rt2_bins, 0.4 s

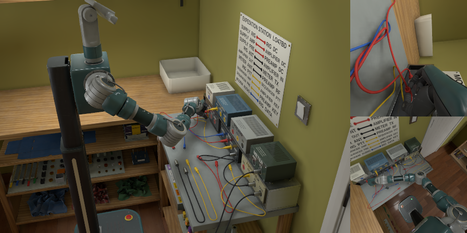R 616 174 47, 66 5 -75, -2 100 5, 3, tips 18 34 107, 18 58 109, 7 46 62, -10 44 55, -23 42 51. Base. Camera 72 -1411 1031, 19 84 -51, 97 -23 -1

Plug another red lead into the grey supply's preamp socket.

0 128 128 123 128 128 128 255 128 128 128 128 128 128 128 128 128 128 128 128 128 128 128 128 128 128
